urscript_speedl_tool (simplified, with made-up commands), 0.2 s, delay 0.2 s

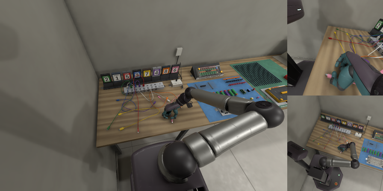R 179 746 365, -4 89 -46, -100 0 9, 7, tips 17 31 107, 18 63 108, 7 44 75, -10 40 66, -22 39 59. Base. Camera 761, 0 79 61, 100 0 0

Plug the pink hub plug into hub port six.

speedl(in_tool([-0.002, -0.021, -0.002, 0.00, 0.00, 0.00]), a=5)
rq_move(236)
set_thumb([0.000, 0.000, 0.000])
set_index([0.000, 0.000, 0.000])
set_middle([0.000, 0.000, 0.000])
set_ring([0.000, 0.000, 0.000])
set_little([0.000, 0.000, 0.000])
set_base([0.000, 0.000, 0.00])
